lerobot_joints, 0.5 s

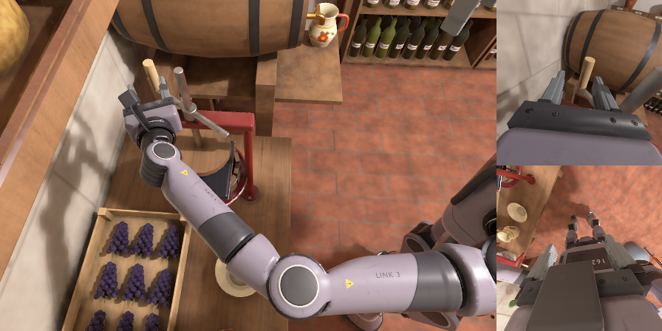R joints 156 -3 -117 60 -21 104 -124, 342 7 642, 0 0 -100, 0 -100 0, 94. L joints 89 57 -82 53 -32 30 -63, 703 448 482, 91 -39 -16, -39 -92 1, 53. Torso joints 436. Camera 215 577 987, 37 -29 -88, -65 -76 -2
{"right_j1.pos": 155.8, "right_j2.pos": -3.3, "right_j3.pos": -117.4, "right_j4.pos": 60.4, "right_j5.pos": -20.5, "right_j6.pos": 104.1, "right_j7.pos": -124.5, "right_grip.pos": 100, "left_j1.pos": 88.6, "left_j2.pos": 57.0, "left_j3.pos": -82.4, "left_j4.pos": 53.4, "left_j5.pos": -31.8, "left_j6.pos": 30.3, "left_j7.pos": -63.3, "left_grip.pos": 56, "t1.pos": 435.5}

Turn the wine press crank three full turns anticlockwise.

{"right_j1.pos": 155.9, "right_j2.pos": -3.4, "right_j3.pos": -117.3, "right_j4.pos": 60.3, "right_j5.pos": -20.5, "right_j6.pos": 104.2, "right_j7.pos": -124.4, "right_grip.pos": 100, "left_j1.pos": 87.1, "left_j2.pos": 42.3, "left_j3.pos": -76.8, "left_j4.pos": 32.2, "left_j5.pos": -29.1, "left_j6.pos": 37.3, "left_j7.pos": -72.8, "left_grip.pos": 56, "t1.pos": 435.5}
